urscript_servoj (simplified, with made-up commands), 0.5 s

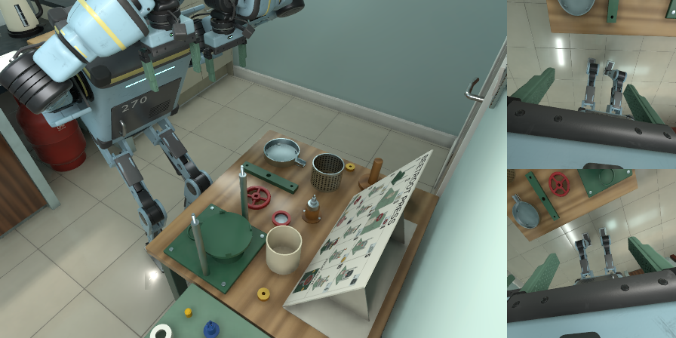R joints 152 17 -73 86 -60 115 -100, 428 -55 1171, 0 0 -100, 0 -100 0, 110. L joints 149 45 -77 127 125 -103 88, 335 173 1065, 1 1 -100, 0 -100 -1, 110. Torso joints 333. Base. Camera 1095 -428 1578, -53 48 -69, 69 72 -3
right: servoj([2.6532, 0.2899, -1.2766, 1.4936, -1.0547, 2.0070, -1.7433])
right: rq_move(0)
left: servoj([2.6089, 0.7827, -1.3448, 2.2142, 2.1873, -1.7957, 1.5400])
left: rq_move(0)
set_torso([0.333])
set_base([0.000, 0.000, 0.0000])

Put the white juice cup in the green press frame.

right: servoj([2.6523, 0.2894, -1.2773, 1.4910, -1.0561, 2.0074, -1.7457])
left: servoj([2.6071, 0.7826, -1.3453, 2.2118, 2.1857, -1.7959, 1.5378])
set_base([0.055, -0.041, 0.0582])
